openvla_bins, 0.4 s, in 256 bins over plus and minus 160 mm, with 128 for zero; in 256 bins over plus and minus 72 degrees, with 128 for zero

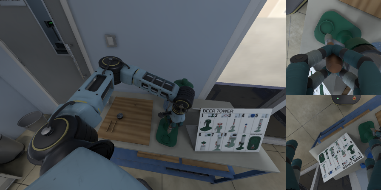R 349 53 80, 0 74 68, -75 -45 49, 112, tips 19 -66 131, 19 66 131, -19 66 131, -19 -66 131. L 165 149 527, 5 63 78, -18 -76 62, 0, tips 19 4 130, 19 -6 130, -19 -5 130, -19 5 130. Base. Head 41 42. Camera 707, 0 -74 -68

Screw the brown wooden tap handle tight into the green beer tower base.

128 128 128 128 128 128 255 128 128 128 128 128 128 128 128 128 128 128 128 128 128 128 133 182 194 0 128 127 127 128 130 126 128 129 125 128 126 126 128 128 128 128 128
